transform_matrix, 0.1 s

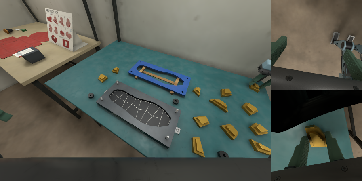R 538 -654 25, -2 -1 -100, -62 -79 2, 32. L 317 452 127, -1 0 -100, 0 -100 0, 110. Base. Head 0 52. Camera 211 0 387, 62 0 -78, 0 -100 0
right matrix: 0.785 -0.619 -0.019 0.538 -0.619 -0.785 -0.007 -0.654 -0.011 0.017 -1.000 0.025; gripper: 0.032
left matrix: 1.000 0.003 -0.007 0.317 0.003 -1.000 0.004 0.452 -0.007 -0.004 -1.000 0.127; gripper: 0.110
base: 0.000 0.000 0.000
head: 0.000 0.900

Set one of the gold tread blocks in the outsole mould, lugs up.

right matrix: 0.785 -0.619 -0.020 0.538 -0.619 -0.785 -0.007 -0.654 -0.011 0.017 -1.000 0.025; gripper: 0.009
